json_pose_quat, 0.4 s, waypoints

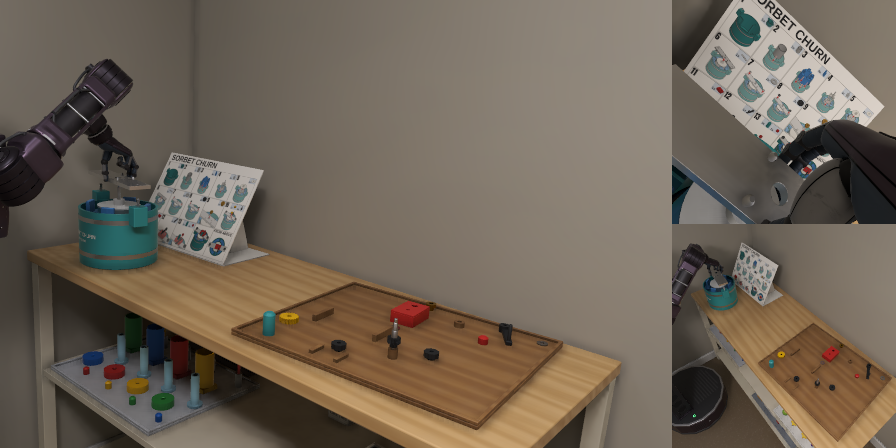R 522 74 236, -1 -1 -100, 96 -28 -1, 51, tips 13 7 105, 20 71 105, 5 71 105, -8 36 47, -18 35 43. Base. Camera -658 -1344 547, 84 50 -22, 53 -85 7
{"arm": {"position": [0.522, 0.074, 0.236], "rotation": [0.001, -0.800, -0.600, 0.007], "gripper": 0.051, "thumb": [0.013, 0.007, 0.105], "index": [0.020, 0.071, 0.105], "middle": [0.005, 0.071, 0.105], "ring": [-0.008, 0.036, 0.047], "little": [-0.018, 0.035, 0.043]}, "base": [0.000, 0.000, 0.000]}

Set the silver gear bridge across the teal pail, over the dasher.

{"arm": {"position": [0.522, 0.074, 0.216], "rotation": [0.001, -0.800, -0.601, 0.008], "gripper": 0.037, "thumb": [0.017, 0.054, 0.088], "index": [0.018, 0.045, 0.100], "middle": [0.005, 0.047, 0.098], "ring": [-0.008, 0.036, 0.046]}}
